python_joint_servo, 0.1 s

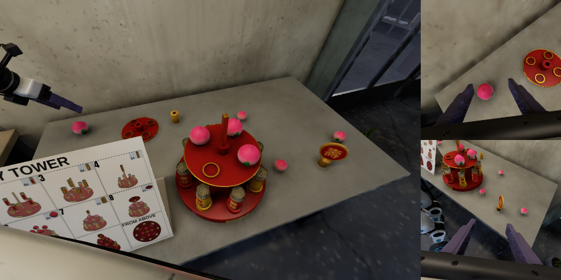R joints 49 101 -44 78 -40 88 -78, 389 -511 293, 35 61 -72, 87 -50 0, 70. L joints 69 84 -73 73 -84 58 -14, 516 623 144, 49 -1 -87, -1 -100 0, 80. Torso joints 378. Base. Head 12 50. Camera 146 16 543, 63 13 -77, 21 -98 0
right.servo_j([0.850, 1.763, -0.772, 1.360, -0.706, 1.530, -1.366])
right.gripper.move(0.070)
left.servo_j([1.213, 1.464, -1.271, 1.272, -1.465, 1.010, -0.251])
left.gripper.move(0.080)
torso.move(0.378)
base.move(0.000, 0.000, 0.000)
head.move(0.209, 0.873)

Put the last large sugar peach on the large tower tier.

right.servo_j([0.851, 1.762, -0.768, 1.358, -0.708, 1.534, -1.363])
left.servo_j([1.315, 1.390, -1.450, 1.108, -1.386, 0.975, -0.362])
torso.move(0.377)
